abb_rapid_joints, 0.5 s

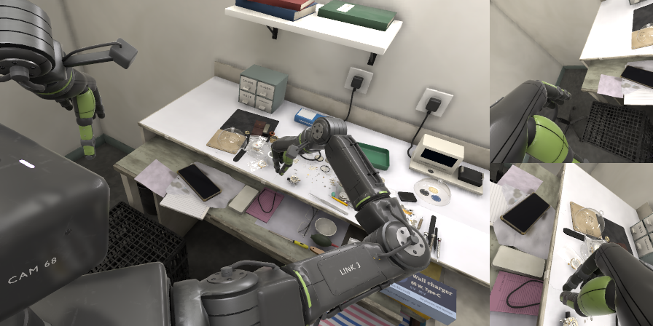R joints 42 81 -30 90 97 -68 -23, 469 -467 955, 0 0 -100, 89 45 0, 0, tips 15 40 125, 17 52 126, 7 44 75, -9 40 66, -22 39 59. L joints 137 12 -82 97 -79 98 -93, 359 -40 1223, 0 0 -100, -100 0 0, 96, tips 15 12 123, 21 -106 124, 4 -106 125, -13 -107 122, -28 -104 102. Torso joints 369. Camera -110 -171 1544, 71 -23 -67, -25 -97 7
T_ROB_R: MoveAbsJ [41.5,80.6,-29.6,90.1,97.0,-67.9,-23.4], vmax, fine, tool0;
T_ROB_R: g_MoveTo 0.0;
T_ROB_R: Set_thumb [15.3,39.6,124.9];
T_ROB_R: Set_index [16.9,52.1,125.8];
T_ROB_R: Set_middle [6.5,43.6,74.5];
T_ROB_R: Set_ring [-9.5,40.0,66.1];
T_ROB_R: Set_little [-21.6,39.0,59.3];
T_ROB_L: MoveAbsJ [137.0,12.0,-82.1,97.1,-79.0,98.5,-93.3], vmax, fine, tool0;
T_ROB_L: g_MoveTo 96.0;
T_ROB_L: Set_thumb [15.0,12.0,123.1];
T_ROB_L: Set_index [21.1,-105.7,124.2];
T_ROB_L: Set_middle [4.0,-106.2,125.3];
T_ROB_L: Set_ring [-12.5,-106.9,121.5];
T_ROB_L: Set_little [-28.1,-104.4,102.2];
Set_torso [368.8];

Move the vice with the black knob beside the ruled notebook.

T_ROB_R: MoveAbsJ [40.1,82.5,-29.0,86.9,100.2,-67.7,-27.7], vmax, fine, tool0;
T_ROB_R: g_MoveTo 32.1;
T_ROB_R: Set_thumb [14.9,14.0,123.9];
T_ROB_R: Set_index [15.0,78.8,124.9];
T_ROB_R: Set_middle [6.5,43.6,74.6];
T_ROB_R: Set_ring [-9.5,40.0,66.2];
T_ROB_R: Set_little [-21.5,39.0,59.3];
